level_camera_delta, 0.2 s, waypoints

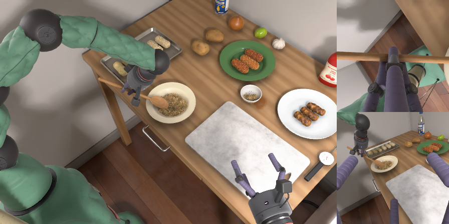R 152 721 312, -25 7 97, 90 -34 26, 102. L -221 888 698, -56 80 20, 78 44 45, 18. Camera 1016, -6 83 55, 100 7 0

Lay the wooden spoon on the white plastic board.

R500500500500500500501 L508518499500500490482
